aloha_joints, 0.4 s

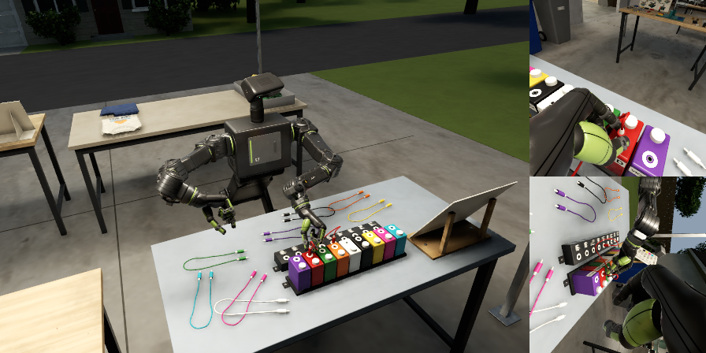R joints 95 48 -66 46 124 -91 -121, 613 -347 257, 64 25 -72, -37 93 0, 12, tips 15 28 124, 15 66 125, 7 43 74, -10 40 66, -22 39 59. L joints 81 -1 -78 64 26 -75 127, 679 -86 126, 48 -48 -73, -71 -71 -1, 0, tips 17 -38 123, 16 -58 126, 7 -43 68, -10 -40 60, -20 -39 55. Torso joints 358. Base. Camera 1495 -566 935, -81 32 -49, 39 92 -4
[1.414, -0.017, -1.364, 1.118, 0.457, -1.313, 2.218, 0.00, 0.017, -0.038, 0.123, 0.016, -0.058, 0.126, 0.007, -0.043, 0.068, -0.010, -0.040, 0.060, -0.020, -0.039, 0.055, 1.666, 0.841, -1.160, 0.795, 2.169, -1.582, -2.114, 0.13, 0.015, 0.028, 0.124, 0.015, 0.066, 0.125, 0.007, 0.043, 0.074, -0.010, 0.040, 0.066, -0.022, 0.039, 0.059, 0.358, 0.000, 0.000, 0.000]

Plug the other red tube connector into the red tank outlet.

[1.396, -0.029, -1.373, 1.097, 0.455, -1.302, 2.219, 0.00, 0.022, -0.077, 0.101, 0.025, -0.014, 0.098, 0.007, -0.043, 0.064, -0.010, -0.041, 0.057, -0.021, -0.040, 0.052, 1.668, 0.833, -1.161, 0.780, 2.168, -1.586, -2.120, 0.12, 0.016, 0.028, 0.124, 0.015, 0.066, 0.125, 0.007, 0.043, 0.074, -0.010, 0.040, 0.066, -0.021, 0.039, 0.058, 0.358, 0.000, 0.000, 0.000]
